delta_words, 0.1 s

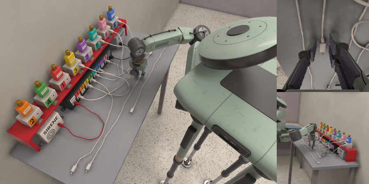R 5 865 768, 7 99 14, -91 0 42, 25. Base. Camera 894, 0 80 60, 100 0 0

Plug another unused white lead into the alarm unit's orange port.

R down 7 tipaway 0 B500500500
